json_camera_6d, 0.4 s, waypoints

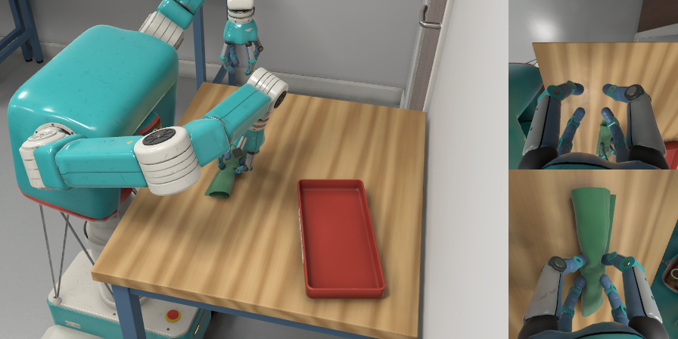R -47 -15 1330, -33 67 66, -47 -73 50, 32, tips 0 -23 124, 24 0 125, 0 23 125, -24 0 125. L -31 -258 1488, 1 77 63, 86 -33 40, 41, tips 0 27 123, 27 0 123, 0 -27 123, -27 0 123. Camera 856, 1 -77 -64
{"right": {"position": [-0.047, -0.015, 1.330], "rotation": [-0.821, 0.144, -0.553, -0.467, -0.727, 0.504], "gripper": 0.032, "thumb": [0.000, -0.023, 0.124], "index": [0.024, 0.000, 0.125], "middle": [0.000, 0.023, 0.125], "ring": [-0.024, 0.000, 0.125]}, "left": {"position": [-0.031, -0.258, 1.488], "rotation": [-0.516, -0.541, 0.665, 0.857, -0.331, 0.395], "gripper": 0.041, "thumb": [0.000, 0.027, 0.123], "index": [0.027, 0.000, 0.123], "middle": [0.000, -0.027, 0.123], "ring": [-0.027, 0.000, 0.123]}}

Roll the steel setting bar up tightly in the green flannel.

{"right": {"position": [-0.047, -0.014, 1.331], "rotation": [-0.825, 0.156, -0.544, -0.476, -0.710, 0.519], "gripper": 0.014, "thumb": [0.000, -0.006, 0.116], "index": [0.000, 0.000, 0.112], "middle": [0.000, -0.002, 0.112], "ring": [0.000, 0.000, 0.112]}, "left": {"position": [-0.031, -0.258, 1.488], "rotation": [-0.516, -0.541, 0.665, 0.857, -0.331, 0.395], "gripper": 0.040, "thumb": [0.000, 0.027, 0.123], "index": [0.027, 0.000, 0.123], "middle": [0.000, -0.027, 0.123], "ring": [-0.028, 0.000, 0.123]}}
